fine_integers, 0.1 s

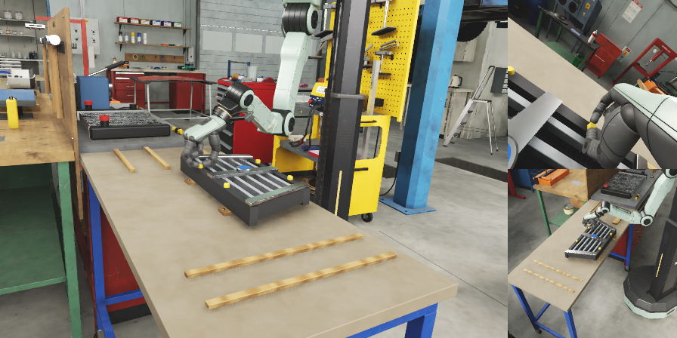R 388 484 58, 7 6 -100, 86 50 9, 2, tips 22 40 128, 25 68 131, 8 54 76, -14 52 67. Base. Camera 206 1646 398, 1 -96 -28, -100 -3 5
38801,48426,5771,15452,27025,1385,237,2209,3981,12804,2521,6847,13055,829,5410,7566,-1350,5160,6714,0,0,0

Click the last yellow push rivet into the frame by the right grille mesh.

38798,48427,4663,15456,27030,1355,0,2509,6081,11704,2841,4943,11853,830,5410,7653,-1346,5115,6735,0,0,2
